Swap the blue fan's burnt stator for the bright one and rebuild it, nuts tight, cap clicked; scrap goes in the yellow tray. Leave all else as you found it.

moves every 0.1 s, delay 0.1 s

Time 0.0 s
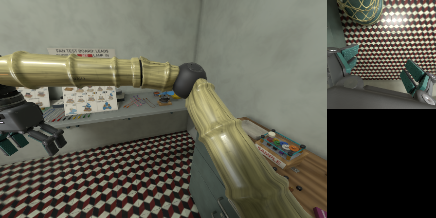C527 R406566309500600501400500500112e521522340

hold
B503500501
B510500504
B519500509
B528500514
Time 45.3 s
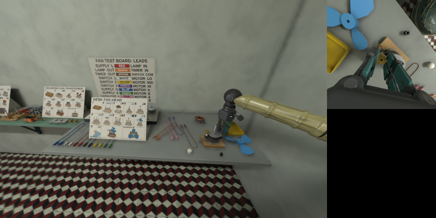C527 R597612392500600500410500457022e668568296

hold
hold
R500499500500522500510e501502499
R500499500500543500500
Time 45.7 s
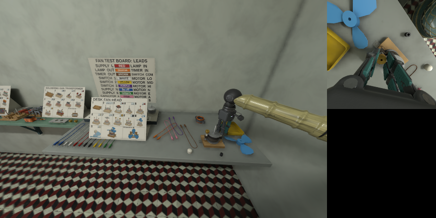C527 R597612392500600500405500467024e668568296

R500499500500552500500
R499499500500552500500
R499500499500552500500e500500500
R499499499500552500500
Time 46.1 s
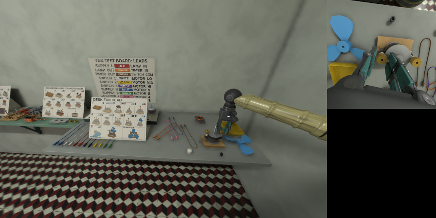C527 R597612392500600501410499543032e668567296

R500500499500552500500
R499499500500551500500
R499499500500551500500e500500500
R499500500500552500500
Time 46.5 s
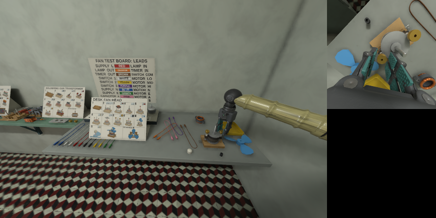C527 R597612392500600501456499590032e668566296

R500501499500552500500
R500499499500552500500
R499499500500552500500
R499499500500551500500e500499500
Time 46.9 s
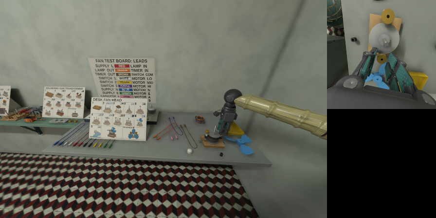C527 R597612392500600501541499591032e668564296

R499500500500551500500
R500500500500552500500
R499499500500552500500e500498499
R499499499500552500500
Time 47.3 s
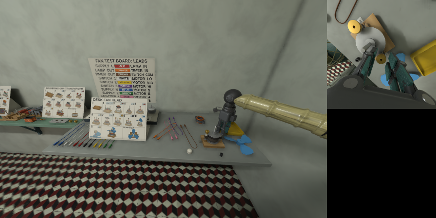C527 R597612392500600501593500537033e668563296

R499500499500552500500
R499499500500551500500e500498500
R499499500500551500500
R499500500500552500500
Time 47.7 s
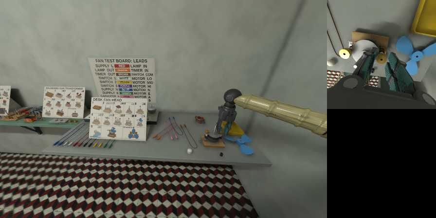C527 R597612391500600500593500462032e667563295

R499499500500552500500e500498499
R499499500500552500500
R499500500500552500500
R499499500500552500500e500496499
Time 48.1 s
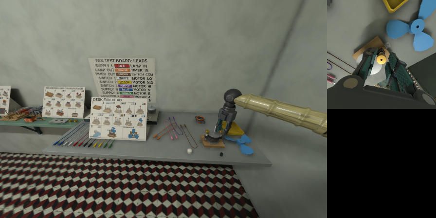C527 R596612392500600501540501408032e667561295

R499499500500551500500
R500500500500543500487
R500500499500526500500e500501500
R499499499500511500500
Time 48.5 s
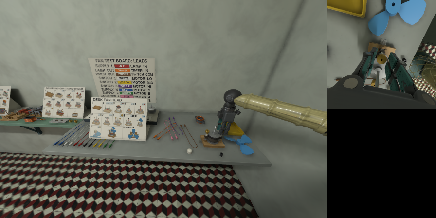C527 R596612392500600501483501401032e667560295

hold
hold
hold
hold
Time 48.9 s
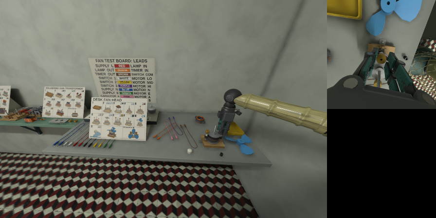C527 R596612392500600501478501402023e667560295

hold
hold
R499500500500479500496
R499500500500457499500
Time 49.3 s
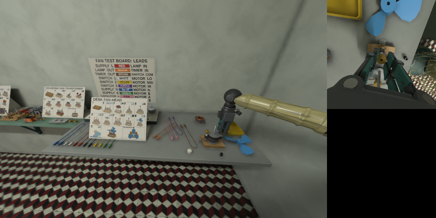C527 R596612392500600501482501402023e667560295

R500500500500448499500
R500500500500448500500e501505500
R500500500500448500500
R500500500500448500500
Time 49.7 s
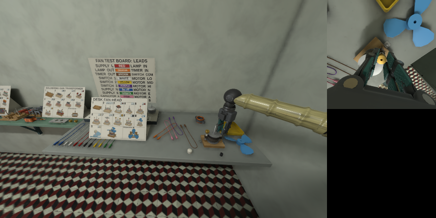C527 R596612392500600501562501422023e667561295

R500500500500448500500e501504500
R500500500500448500500
R500500500500447500500
R500499500500447500500e500504501
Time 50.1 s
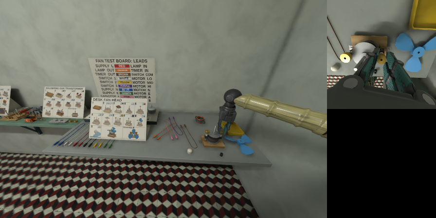C527 R596612392500600501598500478023e667563295

R500499500500448500500
R501499500500448500500
R501499500500448500500
R500499500500448500500e501505500
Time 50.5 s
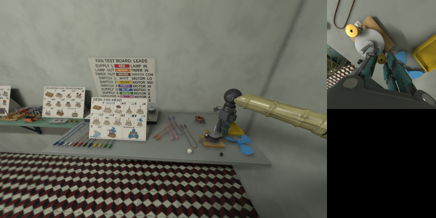C527 R597612392500600501584500554023e668563296

R500499500500448500500
R500499500500448500500
R500499500500447499500
R500499500500447499500e501504500
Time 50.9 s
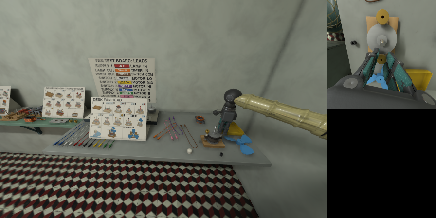C527 R597612392500600500523500597023e668565296

R500499500500448500500
R500499500500448500500
R500499500500448500500
R500500500500448500500
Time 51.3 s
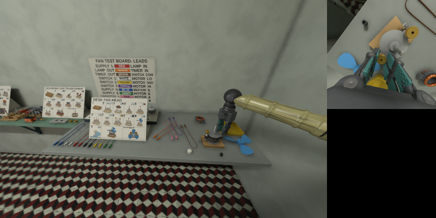C527 R597612392500600500439500580023e668566296

R500500500501448500500e501504499
R500500500501447500500
R500500500500447500500
R500500500500448500500e500504501
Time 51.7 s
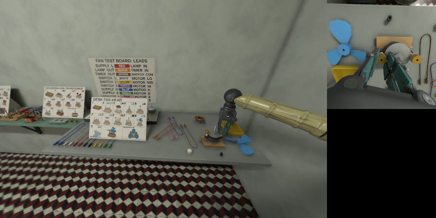C527 R597612392500600501401500514023e668567296

R500500500500448500500
R500500500500458500500
R500500500500478500500
hold
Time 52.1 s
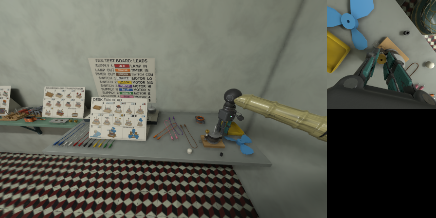C527 R597612392500600501409500459023e668568296

hold
R500500500500522500510
R500500500500543500500e500500500
R500500500500551500500
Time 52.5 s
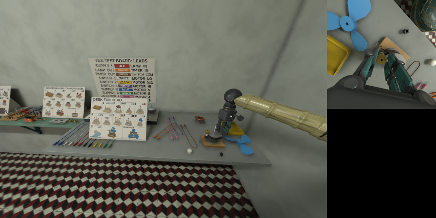C527 R597612392500600501403500477033e668567296

R499500500500552500500
R499499500500552500500
R499499499500552500500e500500500
R499499499500552500500
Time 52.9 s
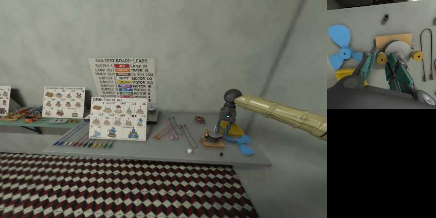C527 R597612392500600501419499559033e668567296

R500500500500552500500
R500499500500551500500
R499499499500551500500
R499499499500552500500e500500500
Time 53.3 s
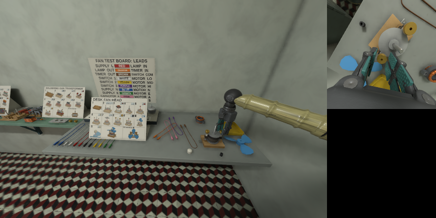C527 R597612392500600501474499597033e668566296

R499499500500552500500
R500500500500552500500
R499499500500552500500
R499499500500551500500e500499500
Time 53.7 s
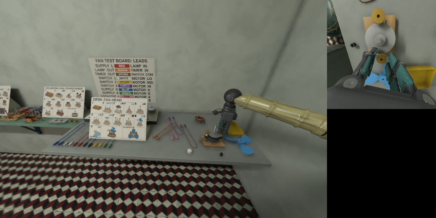C527 R597612392500600501557499582033e667564296

R499500500500551500500
R500501500500552500500
R499499499501552500500
R499499499501552500500e500498499
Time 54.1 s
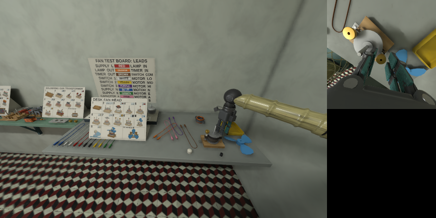C527 R597612392500600501598500519033e667563295

R499499500500552500500
R499500500500551500500
R499499500500551500500e500499500
R499499500500552500500
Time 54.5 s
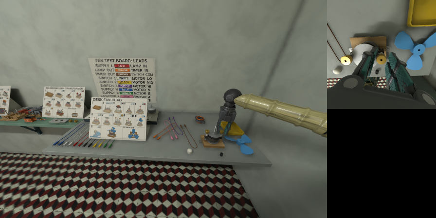C527 R596612392500600501584500445033e667562295

R500500500500552500500
R499500500500552500500
R499499500500552500500e501499498
R499499500500551500500
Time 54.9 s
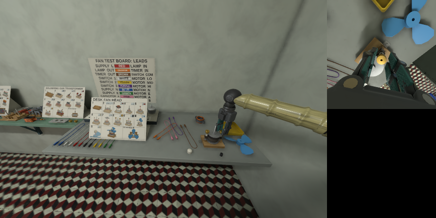C527 R596612392500600501521501402033e667561295

R499501500500543500487
R499500500500526500500
R499499499500511500500
hold
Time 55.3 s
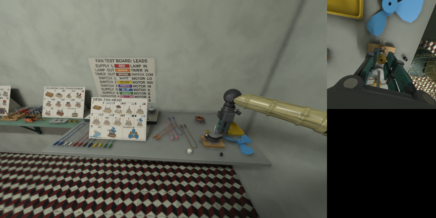C527 R596612392500600501478501402023e667560295

hold
R499499499500500500496
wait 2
R499499500500478500500
R499499500500457500500e501504500
R500499500500448500500
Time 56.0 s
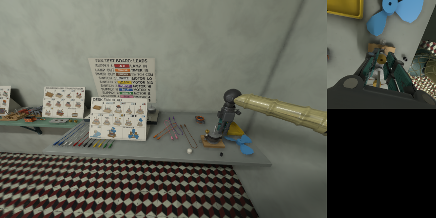C527 R596612392500600501500501400023e667560295

R500499500500448500500
R500499499500448500500e501505500
R500498499500448500500
R500498500500448500500
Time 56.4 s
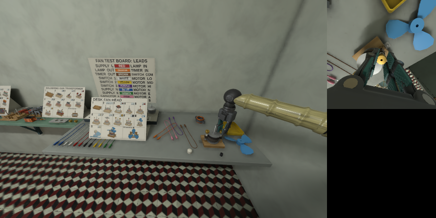C527 R596612391500600501570500428023e667562295

R500498500500448500500
R500498500500447500500e501505500
R500498500500447500500
R500498499500448500500
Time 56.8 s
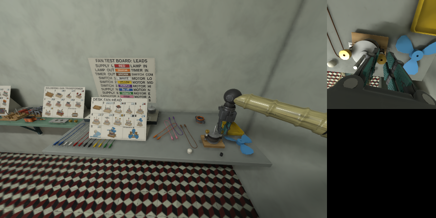C527 R597612392500600500600500498023e667563296

R500498499501448500500
R500498500500448500500e501504500
R500498500500448500500
R500498500500448500500
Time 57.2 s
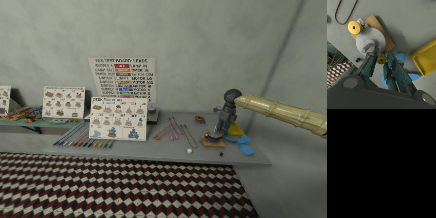C527 R597612392500600501573500569023e668565296

R500498499500448500500
R500498499500447499500e500504501
R500498499500447499500
R500498500500448500500
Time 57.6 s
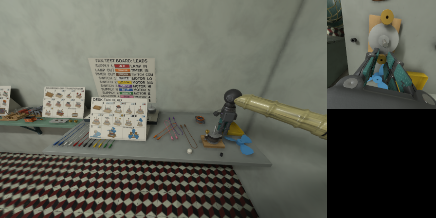C527 R597612392500600501503499600023e668566296

R500498500500448500500
R500498499500448500500
R500498499500448500500e500504501
R500498500500448500500
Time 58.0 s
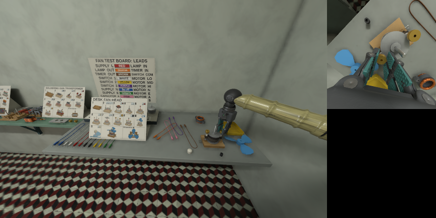C527 R597612392500600501432499573023e668566296

R500498500500447500500
R500498500500447500500
R500498500501448500500e500505501
R500499500501448500500
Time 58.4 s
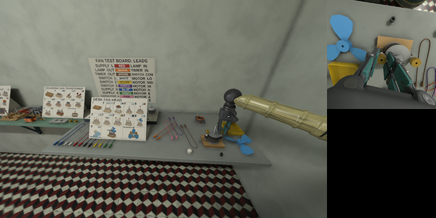C527 R597612392500600500400500504023e668568296

R500499500500458500500
R500499500500478499500
hold
hold
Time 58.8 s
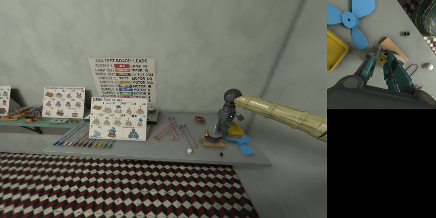C527 R597612392500600501410500457023e668568296

R500499500500522500510
R500499500500543500509
R500499500500551500500e500500500
R499499499500552499500
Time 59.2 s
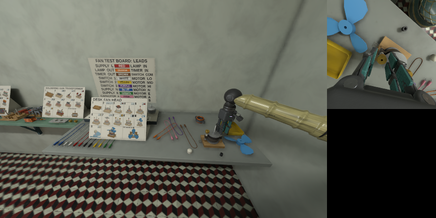C527 R597612392499600501400499495032e668568296

R500500499500552499500
R499499500500552500500
R499499500500552500500
R500499500500552500500e500500500
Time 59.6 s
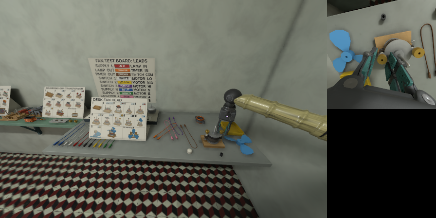C527 R597612392500600501419500559032e668566296

R500500499500552500500
R500500499500551500500
R499499499500551500500
R499499500500552500500e500500500
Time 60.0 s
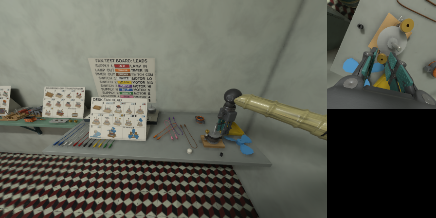C527 R597612392500600500484500599032e667565296

R499499500501552500500
R499500500501552500500
R499499500500552500500
R499499500500551500500
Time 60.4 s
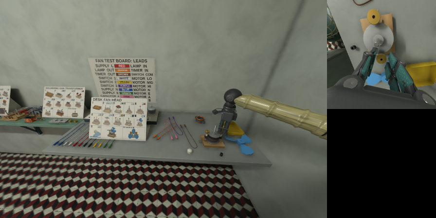C527 R597612392500600501557499582032e667564296

R499499500500551500500e500500500
R500499499500552500500
R500500499500552500500
R499499500500552500500
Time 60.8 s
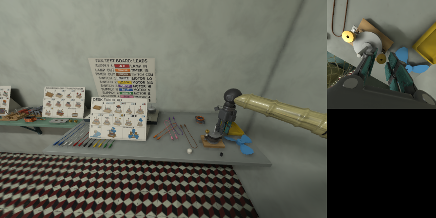C527 R597612391500600500600500509032e667563295

R498499500500552500500e500499500
R499500500500551500500
R500501500500551500500
R499499500501552500500
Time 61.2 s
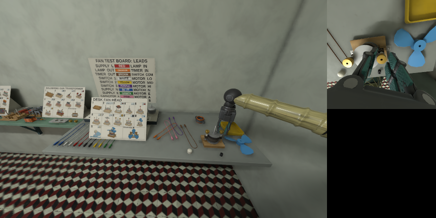C527 R597612392500600500578500438032e667562295

R498499500500552500500e500497499
R499499500500552500500
R500500500500552500500e500500500
R499499499500543500488
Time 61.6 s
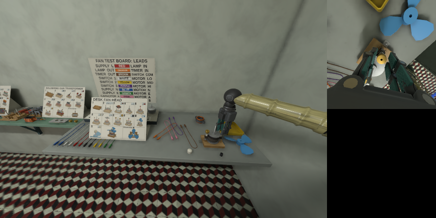C527 R596612392500600501521501402032e667560295

R499499499500525500500
R499499500500511500500
hold
hold
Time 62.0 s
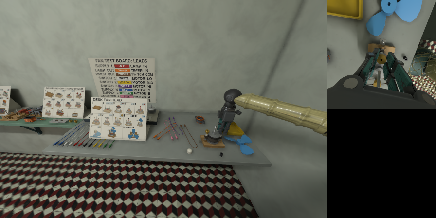C527 R596612392500600501478501402023e667560295

R499499500500500500496
hold
hold
R499499500500478500500
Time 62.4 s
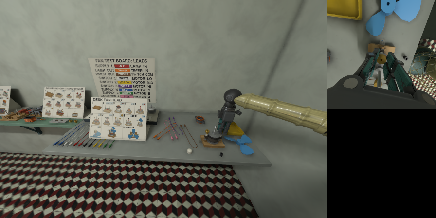C527 R596612392500600501478501403023e667560295

R499499500500456500500
R499499500500448500500
R500499500500448500500e501505500
R500499500500448500500
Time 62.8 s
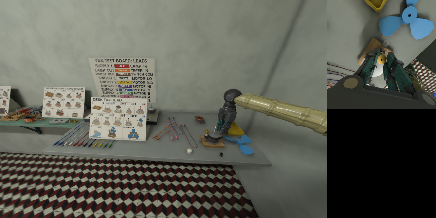C527 R596612392500600501537501407023e667560295

R500499500500448500500
R500499500500448500500e501504500
R500499500501448500500
R500499500501448500500
